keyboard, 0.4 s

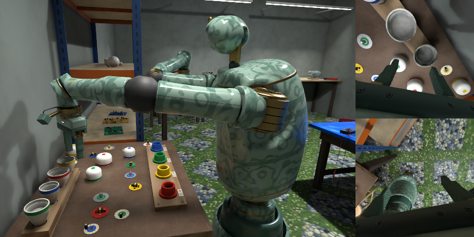R 33 222 1250, 0 100 0, 40 0 91, 110. L -338 309 681, 0 100 1, -75 -1 66, 68. Base. Camera 411, 0 27 96, 100 -2 0

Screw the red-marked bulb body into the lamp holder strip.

B -3 14 0.0
